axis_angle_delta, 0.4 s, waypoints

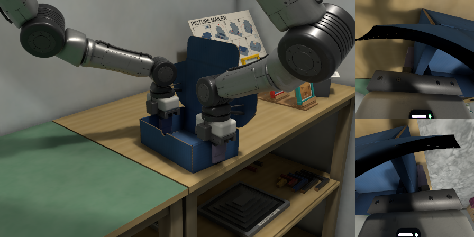R 283 -264 25, 0 0 -100, -59 -81 -1, 16. L 416 -85 26, 0 0 -100, -59 -81 0, 9. Base. Camera -616 -434 488, 89 26 -37, 28 -96 -2

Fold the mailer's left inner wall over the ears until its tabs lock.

right position: -0.2 0.0 -0.4; rotation: -0.69 0.71 -0.14 0.3
left position: -0.1 0.2 -1.6; rotation: -0.86 0.50 0.01 0.6; gripper: 2.8
